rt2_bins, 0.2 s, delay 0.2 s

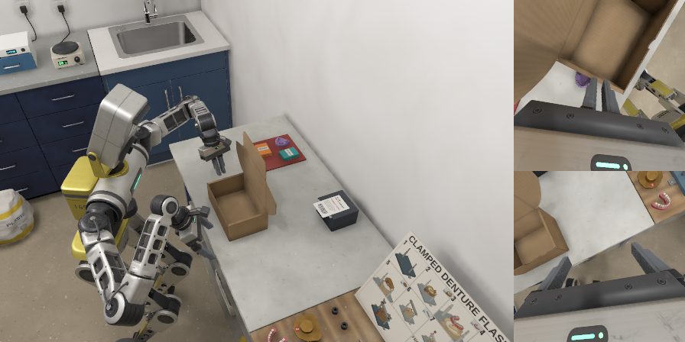R 404 -209 205, 52 13 -85, 24 -97 0, 110. L 368 187 129, 24 -24 -94, -72 -70 0, 10. Base. Camera 638 -996 1242, -8 73 -68, 100 10 -1

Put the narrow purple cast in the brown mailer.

0 128 128 128 128 128 128 0 119 150 119 114 117 108 90 128 128 128
